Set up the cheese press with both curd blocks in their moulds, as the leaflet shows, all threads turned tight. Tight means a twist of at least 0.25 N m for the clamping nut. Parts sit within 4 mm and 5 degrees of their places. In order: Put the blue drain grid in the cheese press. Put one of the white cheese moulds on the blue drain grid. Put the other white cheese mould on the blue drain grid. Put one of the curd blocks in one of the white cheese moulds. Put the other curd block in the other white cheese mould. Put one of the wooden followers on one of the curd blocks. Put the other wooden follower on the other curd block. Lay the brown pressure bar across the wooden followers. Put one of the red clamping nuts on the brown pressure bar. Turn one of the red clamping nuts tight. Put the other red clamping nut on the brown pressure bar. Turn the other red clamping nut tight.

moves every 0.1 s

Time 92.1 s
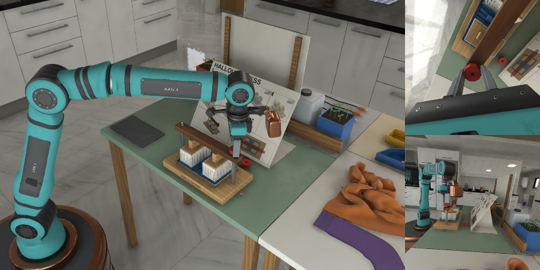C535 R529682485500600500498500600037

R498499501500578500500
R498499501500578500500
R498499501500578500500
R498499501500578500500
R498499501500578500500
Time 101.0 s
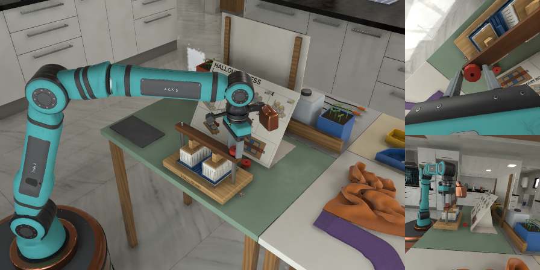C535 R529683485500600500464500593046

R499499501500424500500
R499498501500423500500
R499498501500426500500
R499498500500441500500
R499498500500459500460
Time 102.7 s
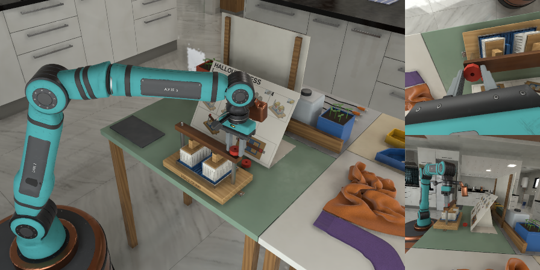C535 R529683485500600500429500570037

R498499501500580500500
R498499501500580500500
R498499501500580500500
R498499501500580500500
R498499501500580500500
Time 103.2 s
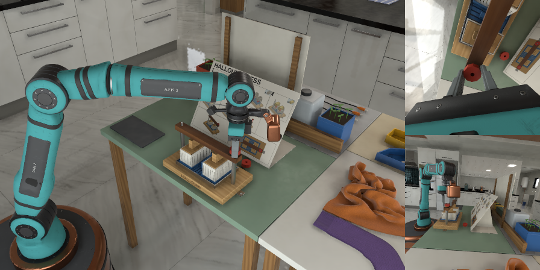C535 R529683485500600500515500599037

R498499501500580500500
R498499501500580500500
R498499501500580500500
R498499501500580500500
R498499501500580500500
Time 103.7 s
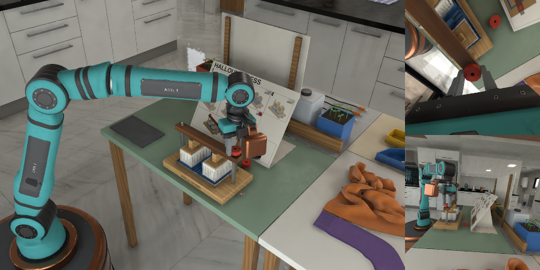C535 R529683485500600500593500537037

R498499501500580500500
R498499501500580500500
R498499501500580500500
R498499501500580500500
R498499501500577500500
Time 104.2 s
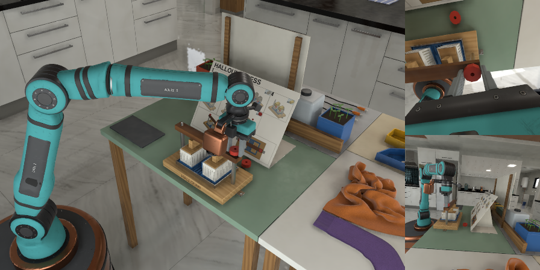C535 R529683485500600500572500431037

R499499501500562500500
R499499501500543500510
R499499501500524500509
hold
hold
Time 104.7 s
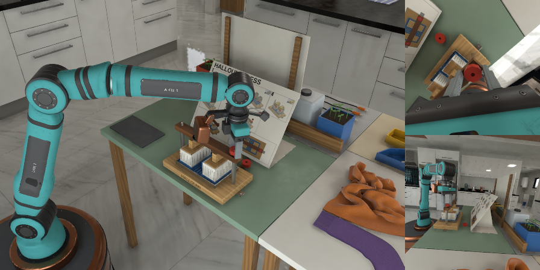C535 R529683485500600500522500402046

R498498500500498500500
R498498500500478500500
R498498501500455500500
R499498501500436499500
R499498501500427499500
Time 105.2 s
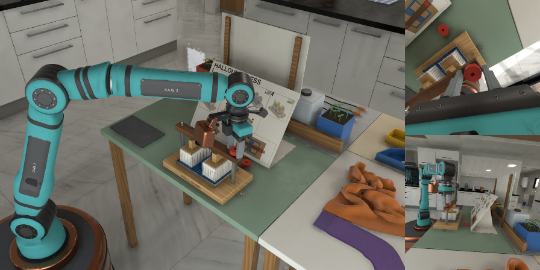C535 R529683485500600500553500415046

R499499500500424499500
R498499500499423500500
R499499500499423500500
R499498501499423500500
R499498501500423499500
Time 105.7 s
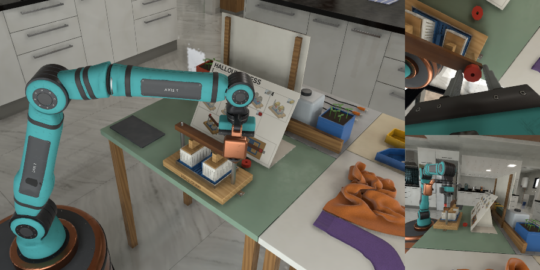C535 R529683485500600500600500499046

R498498501500423499500
R498498500500423499500
R498498500500423500500
R499499500500423500500
R499499500500423500500
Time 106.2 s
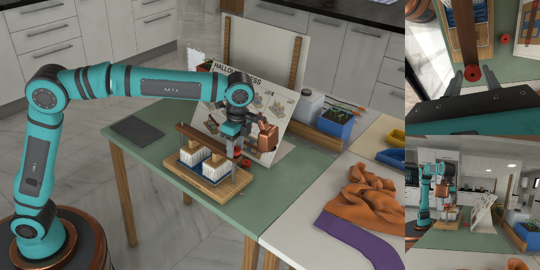C535 R529683485500600500561500579046

R499499500500423500500
R498498501500423500500
R499498501500422500500
R499498501501422500500
R499498500501422500500
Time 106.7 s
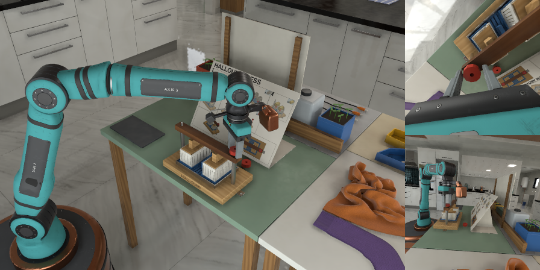C535 R529683486500600500455500589046

R499499500501426500500
R498499500500441500500
R498499500500459500460
R499498500500478500460
R499498501500490500461
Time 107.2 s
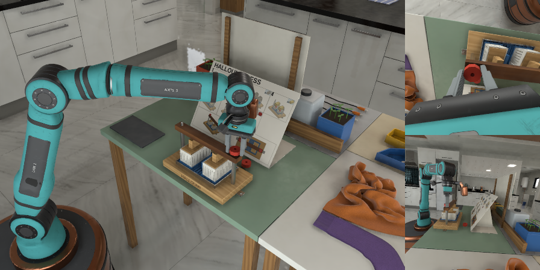C535 R529683485500600500407500536037

hold
hold
hold
hold
R498498501500522500500
R498498501500545500500
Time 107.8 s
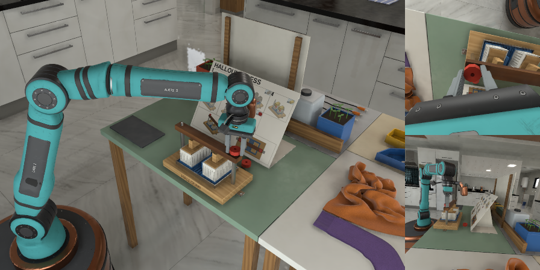C535 R529683485500600500406500535037

R498498501500566500500
R498498501500574500500
R498498501500577500500
R498498501500578500500
R498498501500578500500
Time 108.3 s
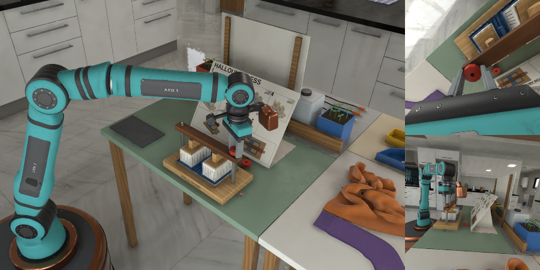C535 R529683485500600500461500592037

R498498501500578500500
R498498501500578500500
R498498501500578500500
R498498501500579500500
R498498501500579500500
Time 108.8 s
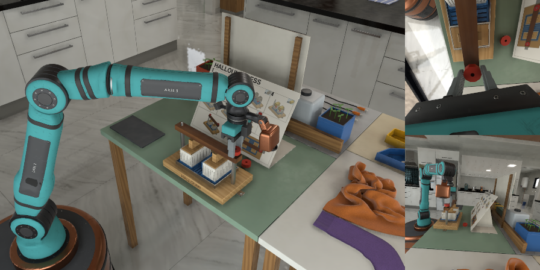C535 R529683485500600500566500576037

R498498501500579500500
R498498501500578500500
R498498501500578500500
R498498501500578500500
R498498501500578500500
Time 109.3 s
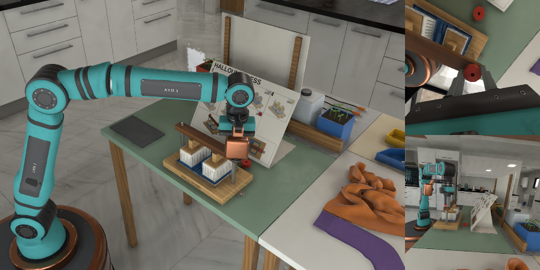C535 R529683485500600500599500483037

R498498501500578500500
R498498501500578500500
R498498501500576500500
R498498501500561500500
R498498501500543500510
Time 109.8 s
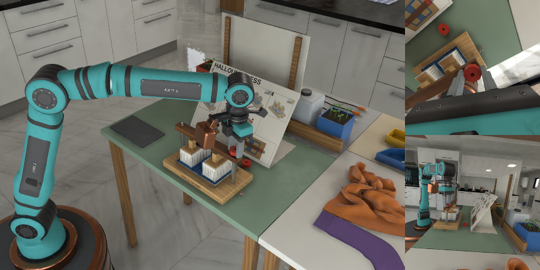C535 R529683485500600500541500409037

R498498501500524500509
hold
hold
R499499500500497500500
R499499500500477500500
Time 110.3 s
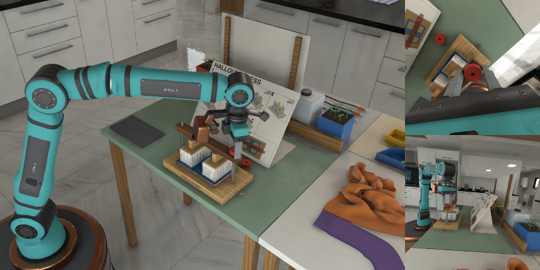C535 R529683485500600500521500402046

R499499500500455500500
R499499500500436500500
R499498501500427500500
R499498501500423499500
R499498501500422499500
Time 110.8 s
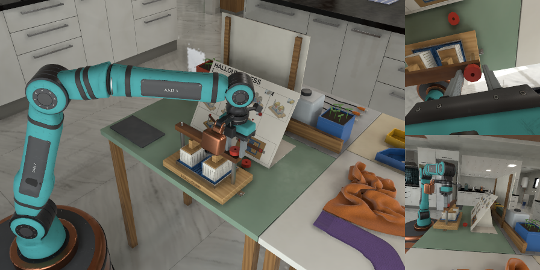C535 R529683485500600500582501442046

R498498500500421499500
R498498500499422499500
R498499500499422499500
R499499501499422499500
R499499501500422500500
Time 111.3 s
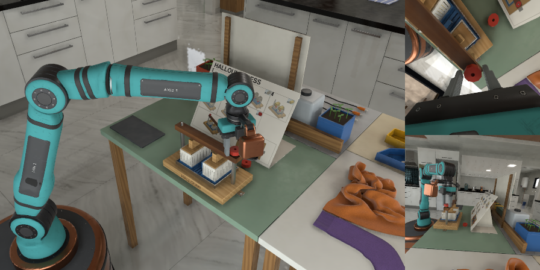C535 R529683485500600500591500541046

R499498501500422500500
R499498500500422500500
R498498500500422500500
R498498500500422500500
R498499500500422500500
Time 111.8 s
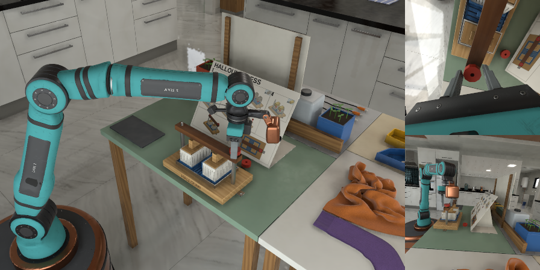C535 R529683485500600500512500599046

R499499500500422500500
R499499500500422500500
R499498501501422500500
R499498501501424500500
R499498500501440500500
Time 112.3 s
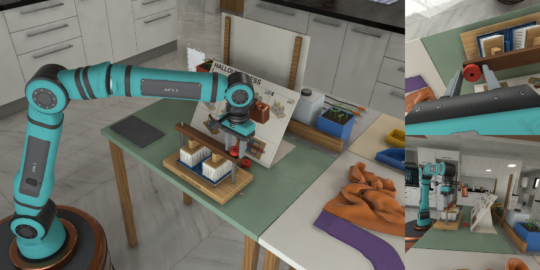C535 R529683485500600500421500561046

R499498500500458500460
R499499500500477500460
R499499501500490500460
hold
hold
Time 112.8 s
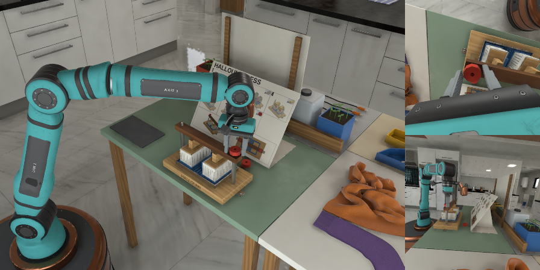C535 R529683485500600500404500528046

R498498500
R498498500500500500490
R498498500500500500490
R498498500500500500490
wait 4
R498498500500523500500
R498498500500546500500
R498498500500566500500
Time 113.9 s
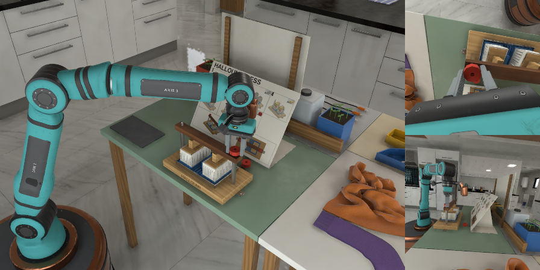C535 R529683485500600500410500543036

R498498500500575500500
R498498500500578500500
R498498500500579500500
R498498500500579500500
R498498501500579500500
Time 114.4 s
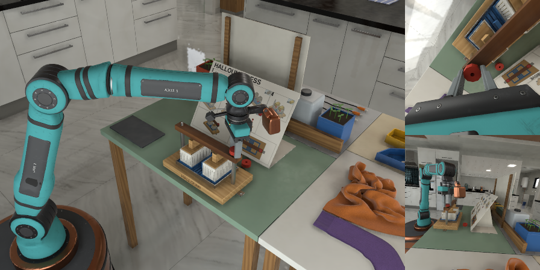C535 R529683485500600500487500599036

R498498501500579500500
R498498501500579500500
R498498501500579500500
R498498501500579500500
R498498501500579500500
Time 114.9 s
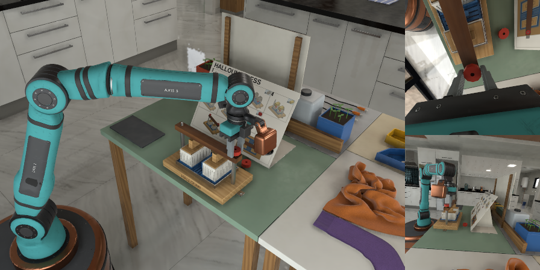C535 R529683485500600500579500562036

R498498501500579500500
R498498501500579500500
R498498501500579500500
R498498501500579500500
R498498501500579500500
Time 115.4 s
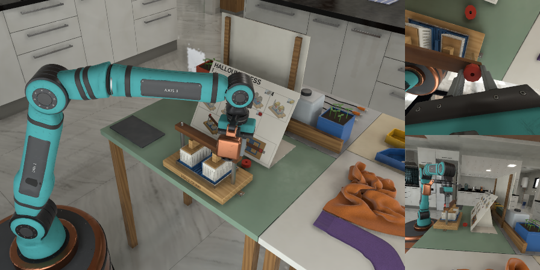C535 R529684485500600500597500474036

R498498501500579500500
R499498501500575500500
R499498501500560500500
R499498501500541500510
R499498501500523500500
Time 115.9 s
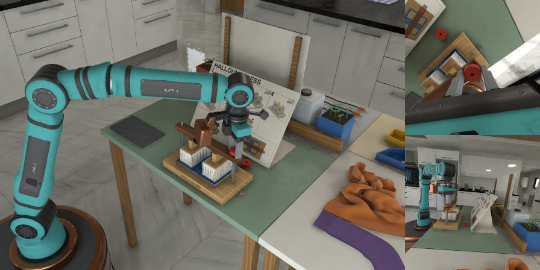C535 R529683485500600500530500405046

R499499501500507500500
R499499500500481500500
R498499500500455500500
R498498500500435500500
R498498500500425499500
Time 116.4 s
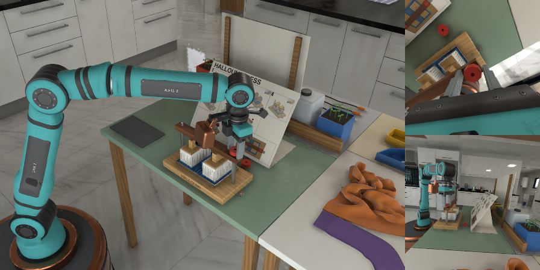C535 R529684485500600500553500415046

R499498501500422499500
R499498501500421499500
R499499501499421500500
R499499500499421500500
R498499500500421500500
